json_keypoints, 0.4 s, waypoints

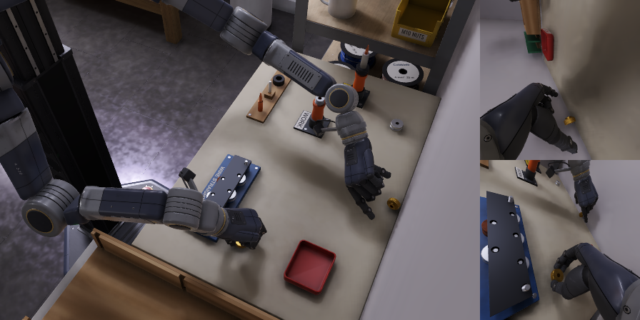R 539 -58 868, 0 0 -100, 63 78 0, 22, tips 15 27 124, 23 62 125, 6 64 125, -10 43 56, -22 42 51. L 748 200 889, 76 14 -64, -12 99 7, 72, tips 15 12 123, 15 -105 124, 6 -44 75, -10 -40 66, -22 -39 59. Base. Camera 835 -479 1833, -35 50 -80, 83 55 -2
{"right": {"points": [539.2, -58.1, 988.1, 526.3, -74.3, 868.1, 552.4, -41.8, 868.1], "thumb": [14.9, 26.6, 124.4], "index": [23.5, 62.4, 125.0], "middle": [6.4, 64.3, 124.7], "ring": [-10.2, 42.6, 55.6], "little": [-21.8, 41.7, 51.0]}, "left": {"points": [657.2, 183.3, 966.0, 742.3, 245.2, 892.2, 753.2, 154.0, 885.8], "thumb": [14.7, 12.5, 122.8], "index": [15.0, -105.5, 123.5], "middle": [5.9, -43.6, 74.9], "ring": [-9.7, -40.5, 65.6], "little": [-21.6, -38.9, 59.2]}, "base": [0.0, 0.0, 0.000]}

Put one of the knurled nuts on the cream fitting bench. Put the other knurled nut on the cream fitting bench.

{"right": {"points": [539.4, -58.3, 987.6, 531.1, -68.6, 867.6, 547.8, -47.8, 867.7], "thumb": [16.0, 42.3, 120.0], "index": [22.4, 55.6, 122.8], "middle": [6.1, 56.6, 121.8], "ring": [-10.5, 42.5, 55.5], "little": [-21.2, 41.0, 51.4]}, "left": {"points": [659.6, 184.1, 964.9, 745.8, 237.0, 890.5, 754.6, 163.6, 885.3], "thumb": [14.8, -2.9, 125.0], "index": [15.0, -88.5, 125.5], "middle": [5.9, -43.4, 74.7], "ring": [-9.7, -40.4, 65.4], "little": [-21.4, -39.0, 59.3]}, "base": [0.1, -0.1, 0.000]}
